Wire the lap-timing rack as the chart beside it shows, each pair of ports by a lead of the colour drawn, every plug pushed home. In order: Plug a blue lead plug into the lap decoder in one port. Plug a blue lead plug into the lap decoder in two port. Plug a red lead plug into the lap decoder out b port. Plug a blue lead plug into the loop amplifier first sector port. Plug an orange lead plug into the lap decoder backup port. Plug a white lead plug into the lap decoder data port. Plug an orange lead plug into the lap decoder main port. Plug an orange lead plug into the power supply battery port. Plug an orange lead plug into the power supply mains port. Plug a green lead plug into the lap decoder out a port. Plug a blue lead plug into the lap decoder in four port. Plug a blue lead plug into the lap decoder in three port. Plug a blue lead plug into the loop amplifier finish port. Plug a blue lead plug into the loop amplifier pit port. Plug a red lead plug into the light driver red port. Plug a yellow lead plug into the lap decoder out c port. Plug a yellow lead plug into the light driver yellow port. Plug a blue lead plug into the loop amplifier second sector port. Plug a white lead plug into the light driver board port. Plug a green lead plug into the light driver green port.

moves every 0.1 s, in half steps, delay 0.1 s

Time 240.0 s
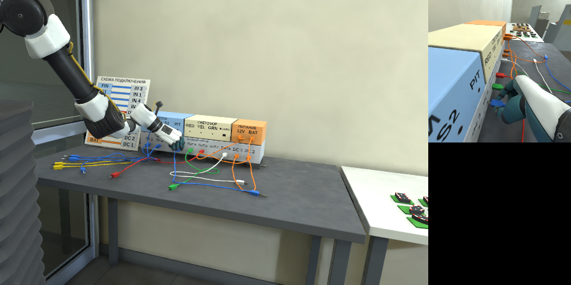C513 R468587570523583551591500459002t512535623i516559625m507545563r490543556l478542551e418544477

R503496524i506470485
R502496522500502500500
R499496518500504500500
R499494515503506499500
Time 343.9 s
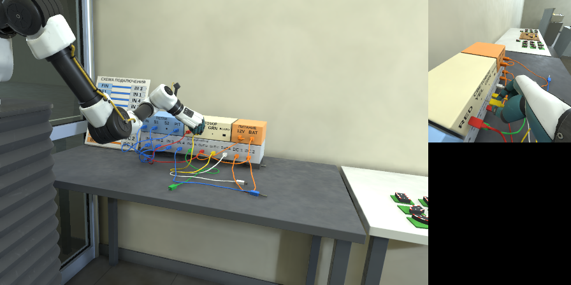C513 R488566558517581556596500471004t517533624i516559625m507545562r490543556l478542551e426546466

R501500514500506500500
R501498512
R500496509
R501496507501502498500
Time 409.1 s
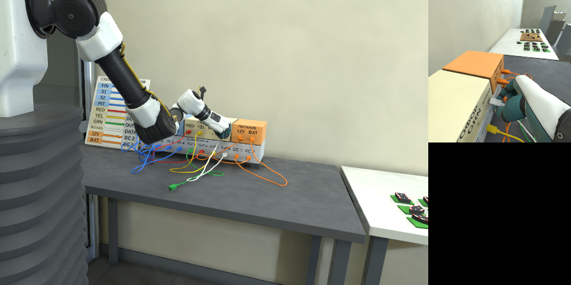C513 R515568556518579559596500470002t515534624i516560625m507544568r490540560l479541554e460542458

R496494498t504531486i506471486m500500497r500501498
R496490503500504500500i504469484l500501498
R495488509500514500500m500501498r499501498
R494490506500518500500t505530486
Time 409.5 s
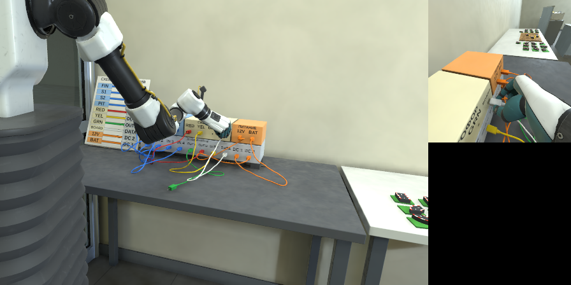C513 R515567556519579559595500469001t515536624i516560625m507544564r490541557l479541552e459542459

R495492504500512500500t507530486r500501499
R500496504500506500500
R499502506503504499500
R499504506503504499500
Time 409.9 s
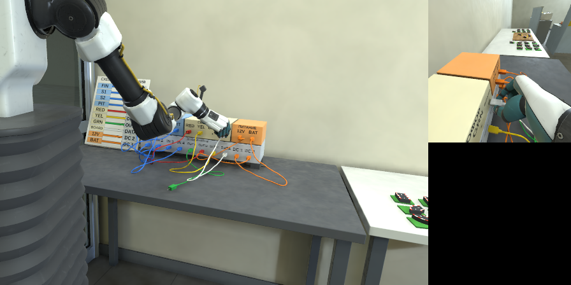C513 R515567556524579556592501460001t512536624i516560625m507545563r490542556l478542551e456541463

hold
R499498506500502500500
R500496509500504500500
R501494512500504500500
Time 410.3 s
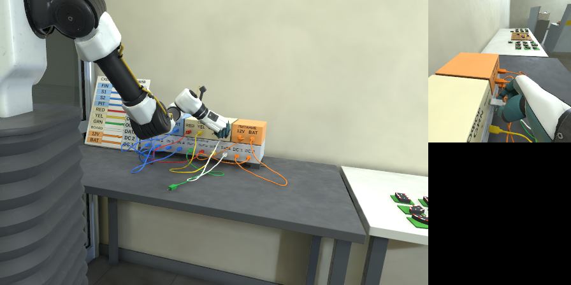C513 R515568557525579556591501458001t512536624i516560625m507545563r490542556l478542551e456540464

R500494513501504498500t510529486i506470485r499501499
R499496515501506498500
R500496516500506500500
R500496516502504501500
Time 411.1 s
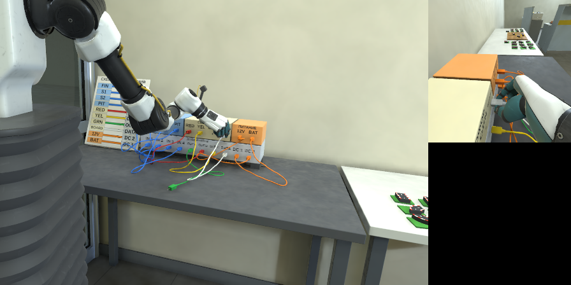C513 R515567558528579554588501453001t511537623i516561625m507545563r490543556l478542551e454538469

Rt513528487
hold
R498496512501504498500
R499496515501508498500
R499496515
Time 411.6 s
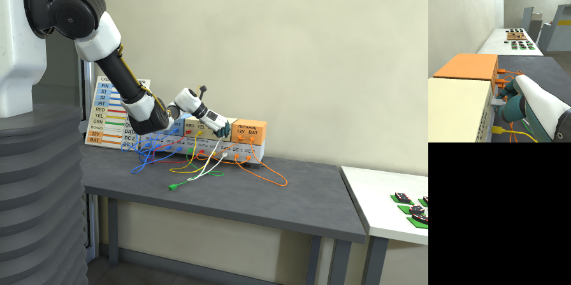C513 R515567558529579553588500452001t512537623i516561625m507545563r490543556l478542551e453538469

hold
hold
R499496506t508516494i503482493
R497496501t501502500i500498500
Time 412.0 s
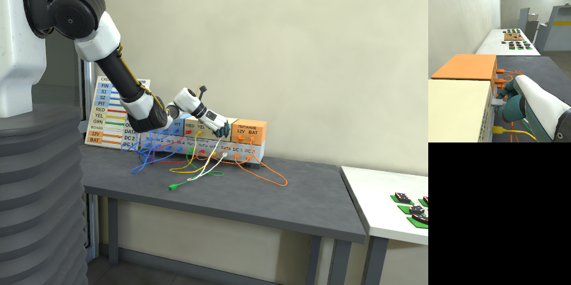C513 R515567558531579552586500449001t512537623i516561626m507545563r490543556l478542551e452537471

R498496499t500498500i500502500
Rt500496500i499503500
Rt502490500i500507499m500500502r500499502l500499502
Rt503489500i500507499m500499505r500499504l500499504
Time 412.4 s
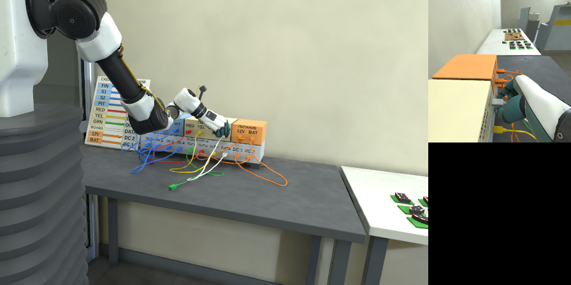C513 R515567559531579553586500450006t511534623i515565626m507545563r490543556l478542551e453538470

Rt503493501i500503500m499500506r501497504l500499503
Ri500499500m499500506r500499505l501499505
Rm500500506r500500504l501499504
Rm500499504r500500504l501499504
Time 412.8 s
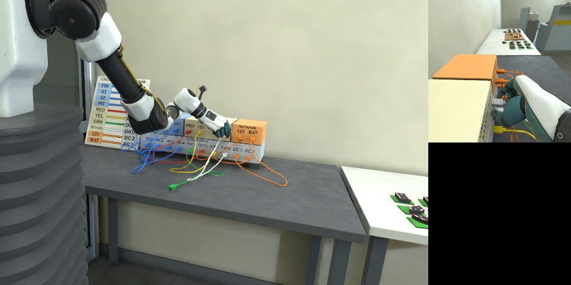C513 R515567558531579553586500450017t514525624i515570625m506544570r490540562l478540556e453538470

R499496497m500500502l500500502
R500496496m500500501r500500502l500500501
Rm500500501l500500501
Rr500500501
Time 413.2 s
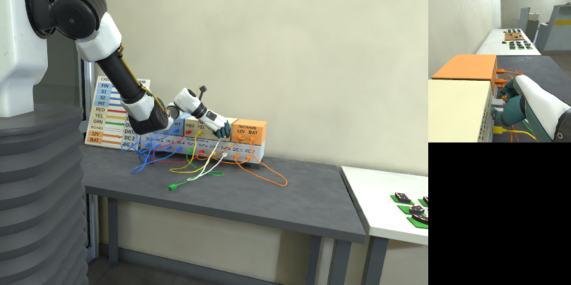C513 R515567558531579553586500450016t514525624i515569625m506543573r490540565l478539559e453538469

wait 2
R492474477500490500500
R483450455500480500500
R472438442499468502500
R458438443497458501500
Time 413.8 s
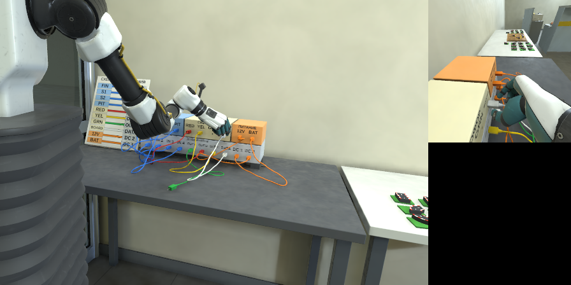C513 R514563554527579555590500455016t514525624i515569625m506543574r490540566l478539560e456541462

R447442451495450502500
R438454462495444502500
R437468478496438500500
R442482498497436501500
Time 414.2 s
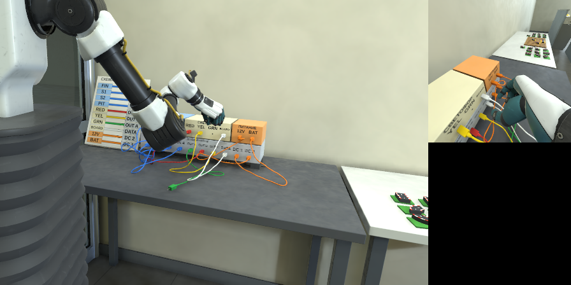C513 R503552544507581559599500488016t514525624i515569625m506543574r490540566l478539560e469542444

R449490518497434501500
R461498536499436502500
R471508546502436501500
R479516548504436502500
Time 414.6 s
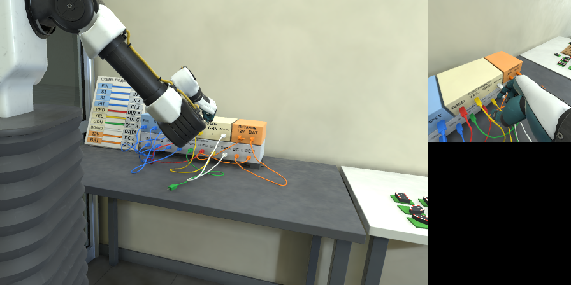C513 R492550547481582554595500533016t514525624i515569625m506543574r490540566l478539560e481535435

R485522542504436502500
R486530526503436504500
R487536502504438505500
R485538474504440505500
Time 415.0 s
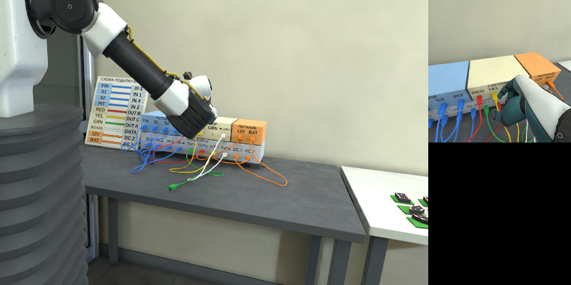C513 R488555554460581543574500567016t514525624i515569625m506543574r490540566l478539560e485530436

R484540449504442502500
R481538429504448502500
R480538414504452502500
R477534408502458501500
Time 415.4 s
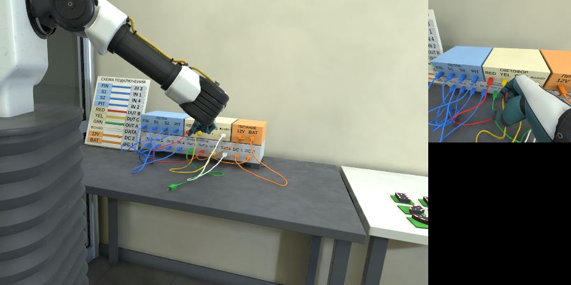C513 R484564547444579524540500592016t514525624i515569625m506543574r490540566l478539560e494519431

R477530411500462500500
R477530411499466502500
R477530408499466502500
R481520429500474500500
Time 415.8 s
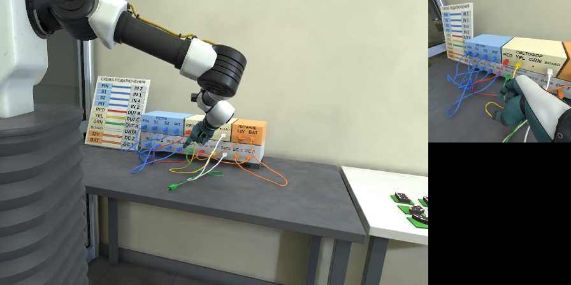C513 R479573525438579506508500600016t514525624i515569625m506543574r490540566l478539560e503501426

R489506465500486500500
hold
hold
hold
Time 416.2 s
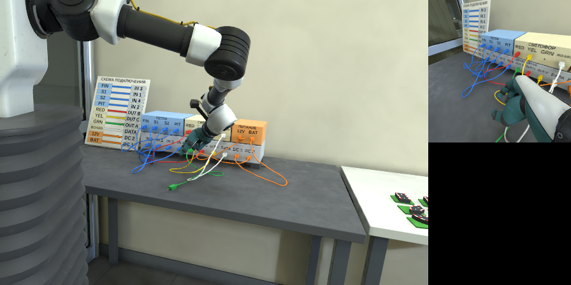C513 R476576516438579498496499600016t514525624i515569625m506543574r490540566l478539560e505493427

hold
hold
R497498501
hold
hold
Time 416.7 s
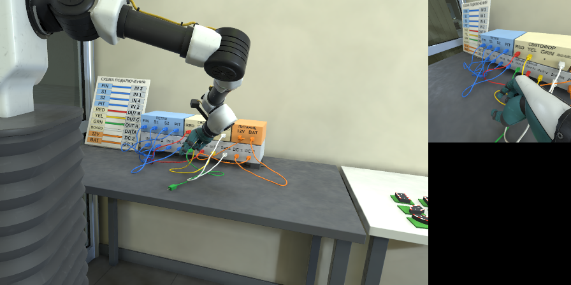C513 R476576516438578498496500600016t514525624i515569625m506543574r490540566l478539560e505494427

hold
B500500495
B500500481
B500500463
B500500450
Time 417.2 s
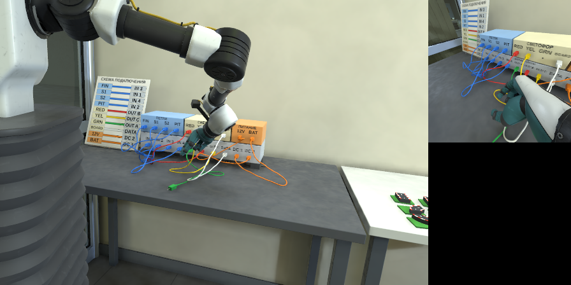C513 R478576514438578499498500600016t514525624i515569625m506543574r490540566l478539560e505494424

B500500449
B500500458
B500500475
hold
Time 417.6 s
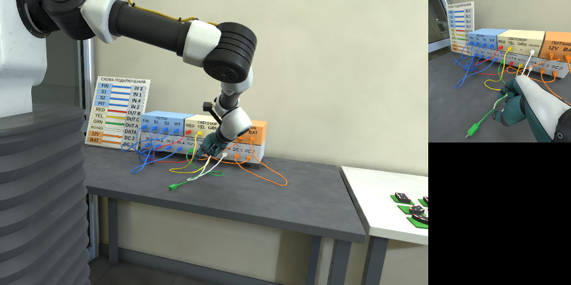C513 R491576499439578508512499599016t514525624i515569625m506543574r490540566l478539560e505494407

R498498504
hold
hold
hold
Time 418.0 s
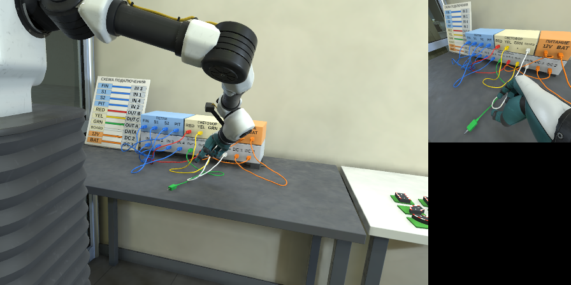C513 R492576498439578509514500599016t514525624i515569625m506543574r490540566l478539560e504494405

R496498498500496500500
R490508497500478500500
R483518498499456497500
R478526499499446497500
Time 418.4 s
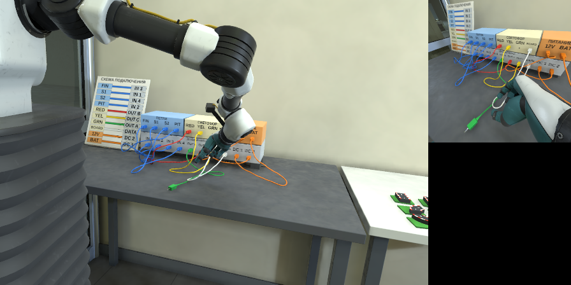C513 R491577497438578505508500600016t514525624i515569625m506543574r490540566l478539560e503499404

R475528500500444500500
R472528501500442500500
R470526500498442499500
R470526500498442499500
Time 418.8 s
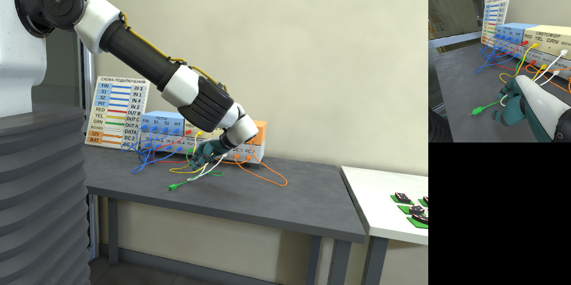C513 R487583496442579481468499595016t514525624i515569625m506543574r490540566l478539560e492523414

R473524499498446499500
R482512499500466500500
hold
hold
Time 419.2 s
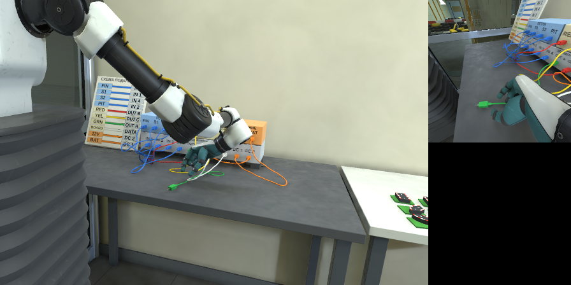C513 R483588496452579462438499578016t514525624i515569625m506543574r490540566l478539560e483532431

hold
hold
hold
R479508493498486499500
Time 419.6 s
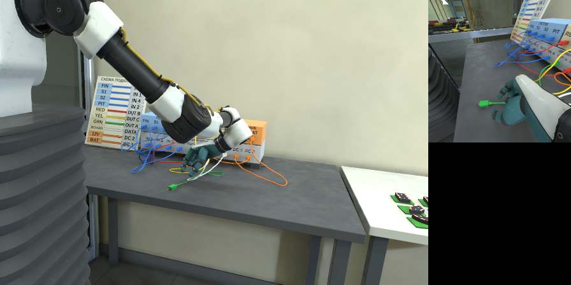C513 R483588496452579462437500578016t514525624i515569625m506543574r490540566l478539560e483532431

R460520485498474499500
R449524482500468500500
R453524482500470500500
R466526484500482500500
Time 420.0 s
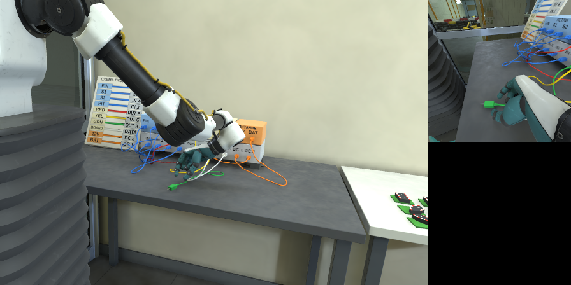C513 R477592493458579455426500568016t514525624i515569625m506543574r490540566l478539560e478536434

R480528487
R491526491
R496520495
R498510499
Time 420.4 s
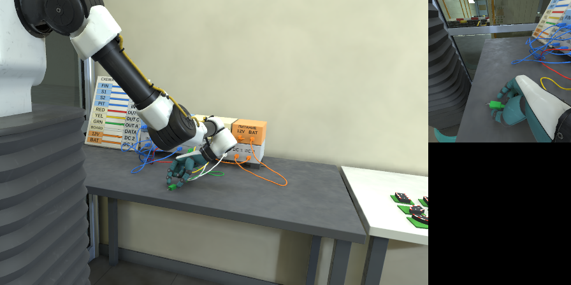C513 R472598491462579451421500562016t514525624i515569625m506543574r490540566l478539560e474539435

hold
R496498498
hold
Rt499504500i499496500
hold
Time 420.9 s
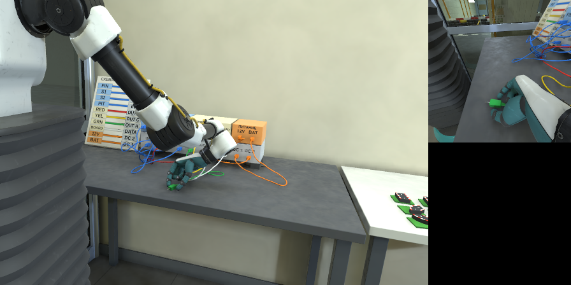C513 R472600491462579451421500562016t516525624i515569625m506543574r490540566l478539560e473540436

Rt499505500i500495500
Rt499505500i500495500
Ri500495500
Rt499505500i501495500
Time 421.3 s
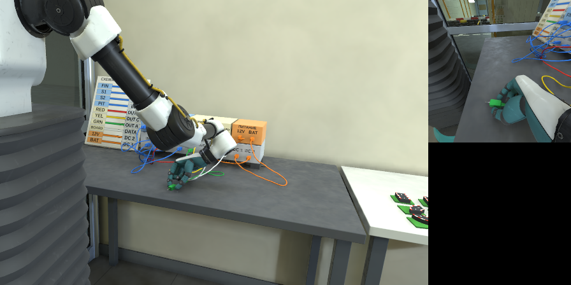C513 R472600491462579451421500562010t516529624i515565625m506543574r490540566l478539560e473540436

Rt499505500i501494500
Rt499501500i500498500
Rt500507498i501493498l500500499
Rt500513495i502487495m500500497r500500497l501500497
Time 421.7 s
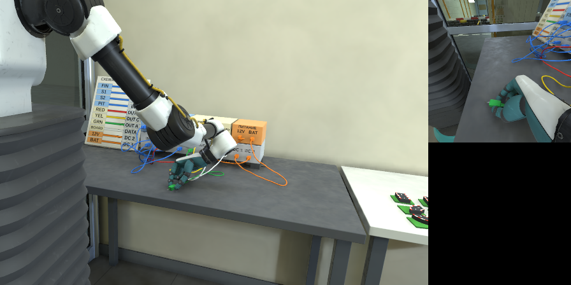C513 R472600491462579451421500562005t516532625i516561626m506543574r490540566l478539560e473539436

Rt501517493i503483493
Rt500517494m500500497r500500497l501501497
Rt500512497i502490497m500500497r500500497l501500498
Rt499507498i500495498m500500497l500500498
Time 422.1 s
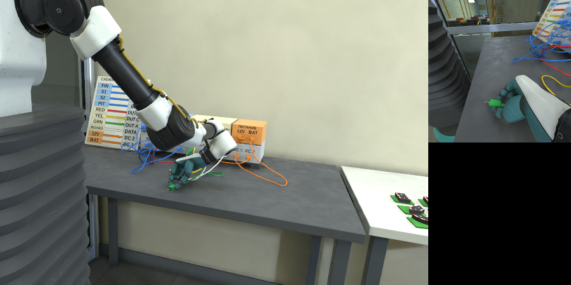C513 R472600490462579451421500562003t516533624i516559625m506544571r490540563l479539557e473540436

Rm500500497r500500497l500500498
R498492499t500510497i501491497m500500497l500500498
R496468500t500512496i502488496m500500497r500501497l500501498
R492442502m500500497l500501498
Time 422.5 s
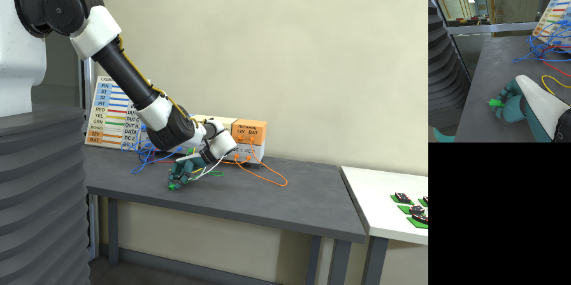C513 R472600491462579451421500562004t516533624i516560625m507544567r490540559l479540554e473540436

R486436509t501513496m500500497
R480440516498504499500i502488496m500501498r499501499l500501499
R479450527498522499500l500501499
R478456533499542502500m500501499r500501499
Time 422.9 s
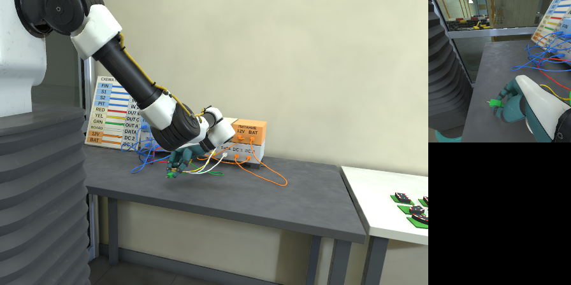C513 R470590492462579452421500562003t516534624i516560625m507544564r490541557l479541552e477538432

R478462536499556502500t501514496i502486496r500501499
R477464538502562501500t502516495i503484494
R481464540503562499500t502519493i504481492r500501499
R489464542501562498500t502522492i504478491
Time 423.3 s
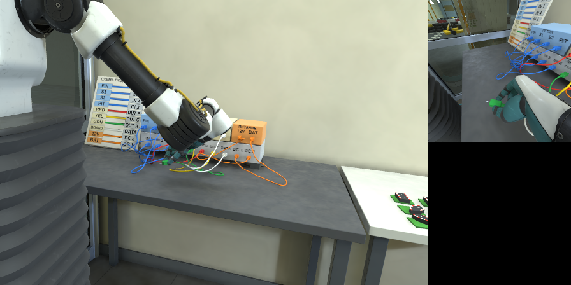C513 R465580501447579468449501586003t516534624i516560625m507545563r490542556l478542551e483534421

R509466546502562496500t502524490i503476489
R533466549503564495500t503527489i503474488
R551466552503562495500
R560466553501562494500
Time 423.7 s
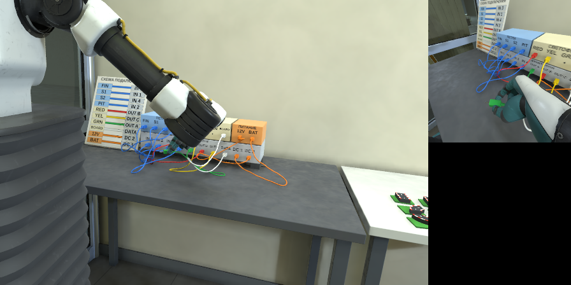C513 R467574511441580494491501600003t516534624i517559625m507545563r490543556l478542551e488529411

R565466553499562493500
R563466552499562493500
R558466549499562493500
R552468546499564493500
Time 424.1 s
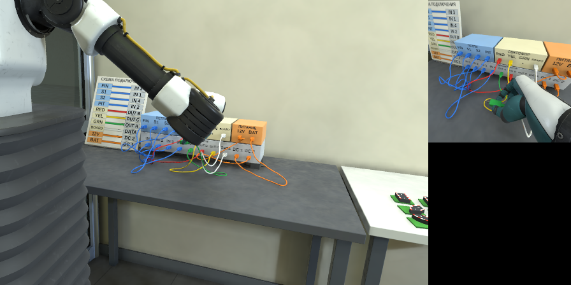C513 R479568521445582516529501596003t516534624i516559625m507545563r490543556l478542551e488528410

R545468542498564495500
R539470537497564496500
R531472530497562496500
R523476526497562496500
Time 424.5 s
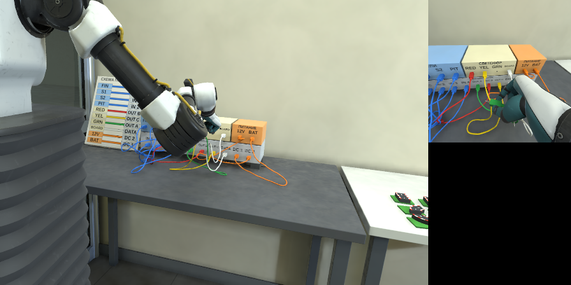C513 R491560532462584538571500570003t516534624i516559625m507545563r490543556l478542551e479538418

R513484523499564497500
R503494520501564498500
R493504517503564499500
R487510516504562500500
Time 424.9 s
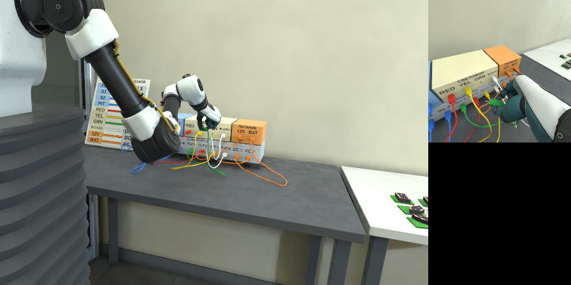C513 R496557537483584551595500532003t516534624i516559625m507545563r490543556l478542551e462548432

R482514513504562500500
R480516512505560498500
R490520527505554498500
R508522545503544499500
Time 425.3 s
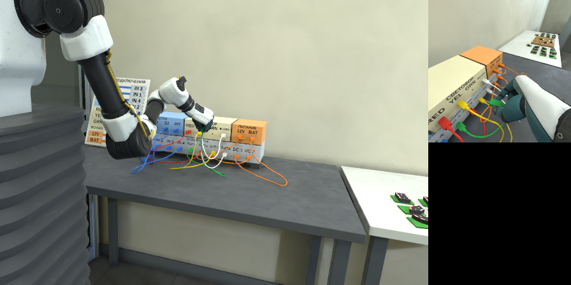C513 R494560541507582557599500489003t516534624i516559625m507545563r490543556l478542551e443551445

R526524562501526498500t502520492i503481492
R534524564t501512496i502489496l500500499
R524514540500502500500t501515495i502486495
R509502514t501518494i503483494
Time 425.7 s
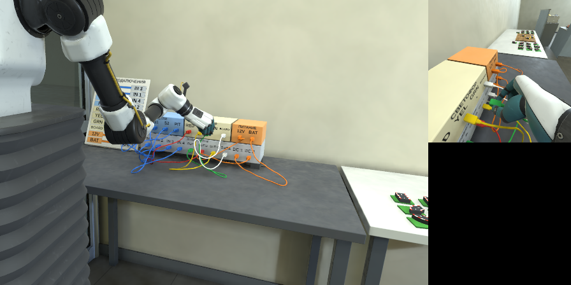C513 R498565551519581556595499468003t517534624i516559625m507545563r490543556l478542551e440544459

Rt501515494i503484494
Rt501512496i502488496
hold
hold
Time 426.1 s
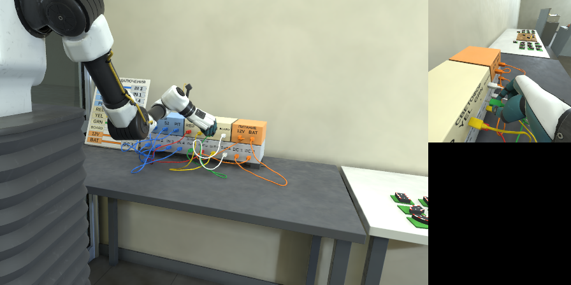C513 R501566554519581556595500468003t517534624i516560625m507545563r490543556l478542550e441543461

R498496499
hold
R498496499497502501500
R500496504489506503500
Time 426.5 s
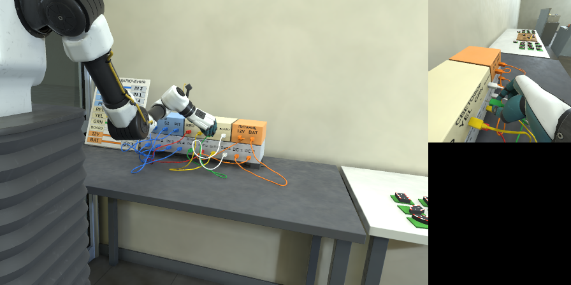C513 R501566554519581556595500468004t517534624i516560625m507545563r490543556l478542550e441543461

R502498510484510505500
R501498514483512507500t500513496i502487495l500500501
R501498512483510507500t500512497i502488496
R502496510491506504500t500512496
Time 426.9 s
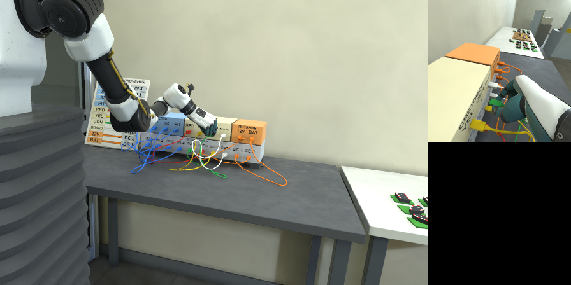C513 R501567556519586546593500462004t517534624i516560625m507545563r490543556l478542550e441537468

R501496507497502501500
R500496504
R499494506500502500500
R500496509500508500500
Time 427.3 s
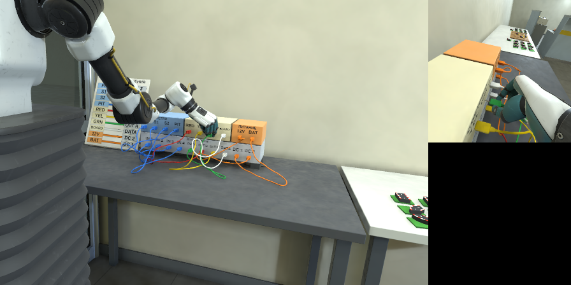C513 R502567558519589542592500460004t517534624i516560625m507545563r490543556l478542551e441533473

R500496509501512498500t501513496i502487495
Rt503516495i503484494l501500500
R498496504t504519494i503481493
Rt505520492i504480492
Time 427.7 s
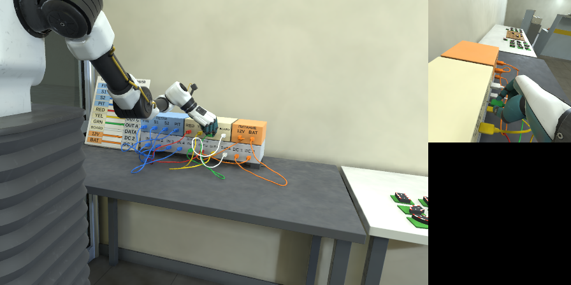C513 R502567559522589541589499454002t514535624i516558625m507545563r490543556l478542551e440530476

Rt505523491i504477490
Rt506525489i504474487
Rt506524490i501473487
hold
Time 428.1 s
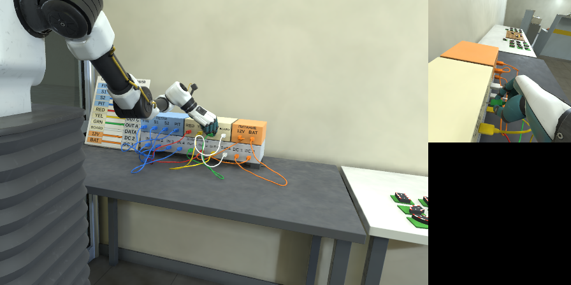C513 R502567559522589541589499454001t514536623i519559625m507545563r490543556l478542551e440530476

Rt508525489i504474488
hold
hold
hold
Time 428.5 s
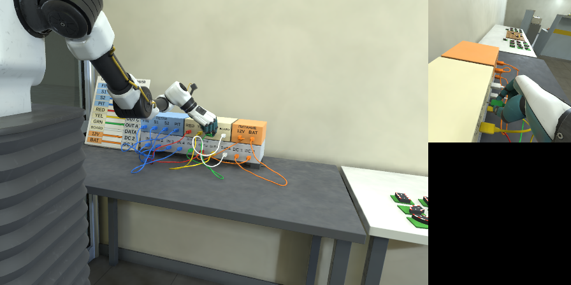C513 R502567559522589541589499454002t514535624i516559625m507545563r490543556l478542551e440529476

R501496503
R500496504
hold
R500498504
